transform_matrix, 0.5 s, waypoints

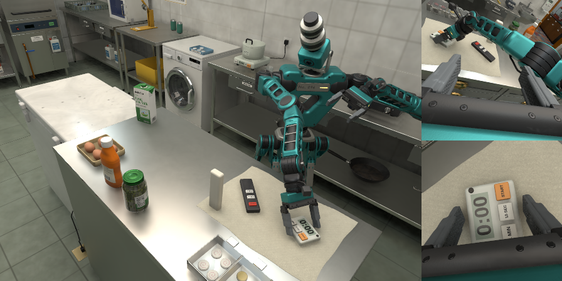R 751 -170 25, 58 21 -79, 34 -94 0, 94. L 393 12 281, 51 -81 -28, -77 -58 27, 94. Camera 1404 -499 789, -83 2 -55, 0 100 3
right matrix: 0.740 0.336 0.583 0.751 0.262 -0.942 0.210 -0.170 0.619 -0.003 -0.785 0.025; gripper: 0.094
left matrix: 0.383 -0.768 0.513 0.393 -0.077 -0.580 -0.811 0.012 0.921 0.271 -0.281 0.281; gripper: 0.094

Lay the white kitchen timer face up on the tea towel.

right matrix: 0.740 0.336 0.583 0.739 0.262 -0.942 0.210 -0.174 0.619 -0.002 -0.785 0.122
